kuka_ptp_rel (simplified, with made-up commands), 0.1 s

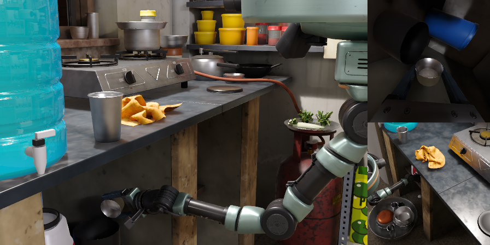R joints -15 27 10 69 142 31 -76, 742 21 578, 92 -19 -35, 39 28 88, 62. Torso joints 295. Camera -18 953 1107, 47 -86 -22, -88 -48 0

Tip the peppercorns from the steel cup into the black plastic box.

PTP_REL {A1 -3.74, A2 -3.46, A3 1.65, A4 7.81, A5 -1.15, A6 5.41, A7 9.90}
GRIP(45.0)
